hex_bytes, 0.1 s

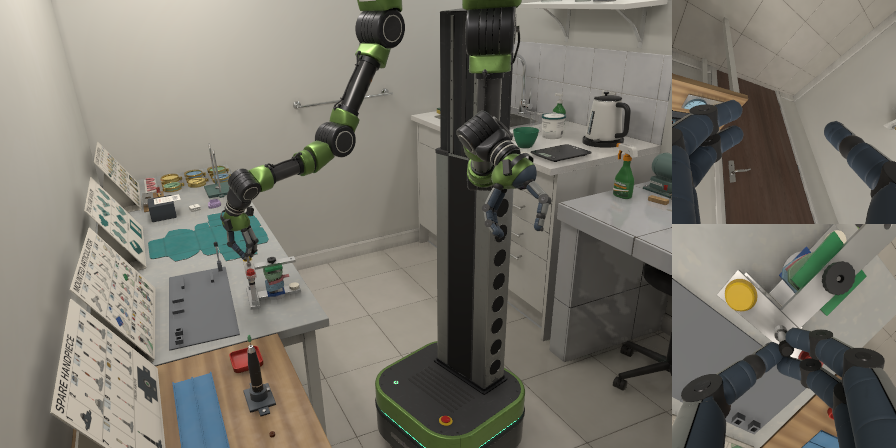R -339 741 1515, 14 99 -5, 90 -15 -41, 0, tips 0 -10 145, 12 10 147, -12 1 143. L 333 477 1015, -7 79 -61, 81 -31 -50, 67, tips 0 42 145, 12 -42 147, -12 -41 147. Base. Camera 1705, -3 40 92, 100 8 0

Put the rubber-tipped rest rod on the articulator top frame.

8008008007F079BAB4FF1800800800800800800800800800800800800800800800778800800800800800800800800800800800800
